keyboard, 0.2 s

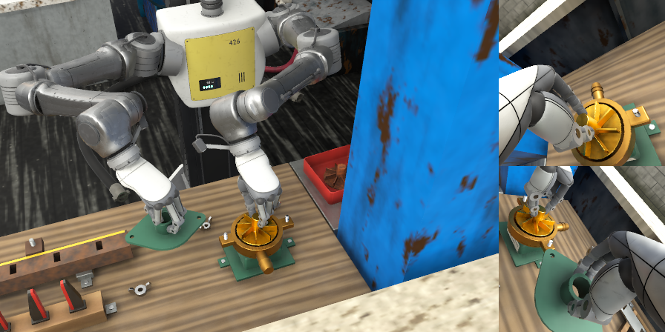R -188 758 699, 0 100 0, 80 0 -60, 35, tips 14 24 134, 26 75 135, 7 75 135, -11 47 60. L 2 791 731, 0 100 0, -55 0 84, 7, tips 16 -35 134, 18 -68 135, 7 -49 68, -11 -47 60. Base. Camera 913, -1 66 75, 100 2 0

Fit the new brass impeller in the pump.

R> x14 thumb 0 0 1 L> f5 x7
